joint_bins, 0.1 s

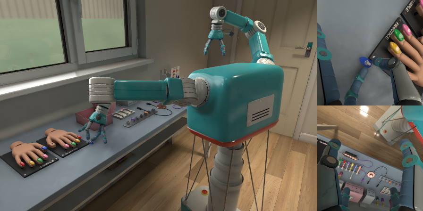R joints 126 68 -68 109 133 -106 -12, 329 -186 372, 0 0 -100, 0 100 0, 126, tips 0 -73 123, 72 0 123, 0 72 123, -72 0 123. L joints 62 91 -75 107 69 -94 -36, 369 578 26, -19 54 -82, -27 77 57, 15, tips 0 14 123, 96 0 109, 0 -14 123, -92 0 112. Torso joints 302. Base. Camera -557 834 560, 76 -53 -37, -57 -82 0

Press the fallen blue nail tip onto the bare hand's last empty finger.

128 128 128 128 128 128 128 255 128 128 128 128 128 128 128 128 128 128 128 128 128 128 128 129 128 127 129 30 128 128 128 128 128 128 128 128 128 128 128 128 128 128 128 128
